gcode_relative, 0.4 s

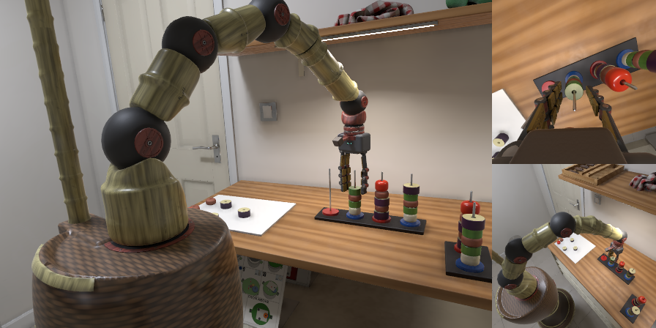R 730 -139 119, 0 -1 -100, -18 -98 0, 54. Base. Camera -320 -594 482, 73 65 -23, 65 -76 -8

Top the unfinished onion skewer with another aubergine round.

G91 G1 X-2.9 Y4.3 Z74.3
